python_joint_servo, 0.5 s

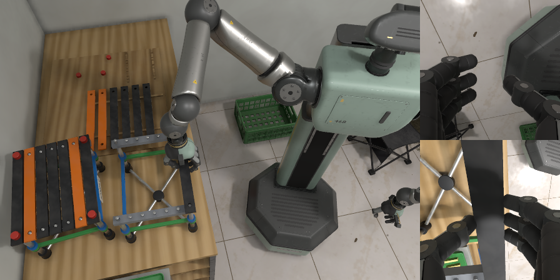R joints 19 128 -31 118 -66 31 -1, 307 -546 1080, -2 5 -100, -32 95 5, 28, tips 0 -24 144, 23 22 147, 0 22 147, -23 22 146. L joints 41 55 -132 95 -4 -31 -155, 154 354 534, 0 0 -100, 0 -100 0, 30, tips 0 25 145, 23 -23 146, 0 -23 146, -23 -23 146. Torso joints 755. Base. Camera 812 -379 2050, -53 -8 -84, -15 99 0
right.servo_j([0.336, 2.233, -0.539, 2.058, -1.153, 0.533, -0.024])
right.gripper.move(0.028)
right.move_thumb(0.000, -0.024, 0.144)
right.move_index(0.023, 0.022, 0.147)
right.move_middle(0.000, 0.022, 0.147)
right.move_ring(-0.023, 0.022, 0.146)
left.servo_j([0.708, 0.961, -2.297, 1.658, -0.077, -0.538, -2.710])
left.gripper.move(0.030)
left.move_thumb(0.000, 0.025, 0.145)
left.move_index(0.023, -0.023, 0.146)
left.move_middle(0.000, -0.023, 0.146)
left.move_ring(-0.023, -0.023, 0.146)
torso.move(0.755)
base.move(0.000, 0.000, 0.000)

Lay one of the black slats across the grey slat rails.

right.servo_j([0.337, 2.202, -0.573, 2.070, -1.131, 0.486, -0.013])
right.gripper.move(0.013)
right.move_thumb(0.000, 0.001, 0.134)
right.move_index(0.023, 0.007, 0.142)
right.move_middle(0.000, 0.007, 0.142)
right.move_ring(-0.023, 0.007, 0.141)
left.move_thumb(0.000, 0.024, 0.144)
